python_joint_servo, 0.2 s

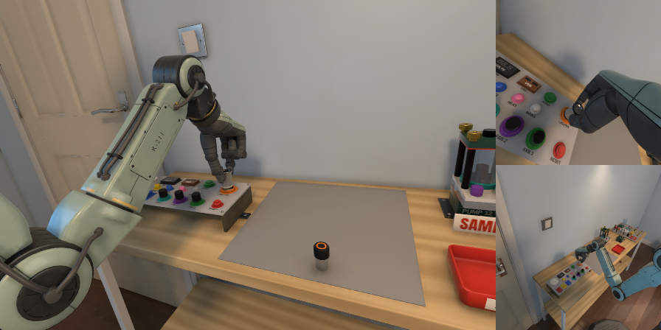R joints -14 11 121 7 -95 -8, 567 165 97, 0 0 -100, 91 42 0, 11, tips 21 35 148, 21 77 150, 8 54 76, -13 52 67. Torso joints 588. Camera 244 -345 333, 57 74 -35, 76 -64 -12
arm.servo_j([-0.244, 0.190, 2.108, 0.114, -1.657, -0.143])
arm.gripper.move(0.011)
arm.move_thumb(0.021, 0.035, 0.148)
arm.move_index(0.021, 0.077, 0.150)
arm.move_middle(0.008, 0.054, 0.076)
arm.move_ring(-0.013, 0.052, 0.067)
torso.move(0.588)

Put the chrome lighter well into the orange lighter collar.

arm.servo_j([-0.248, 0.175, 2.115, 0.106, -1.633, -0.147])
arm.gripper.move(0.000)
arm.move_thumb(0.023, 0.046, 0.145)
arm.move_index(0.023, 0.066, 0.147)
arm.move_middle(0.009, 0.055, 0.076)
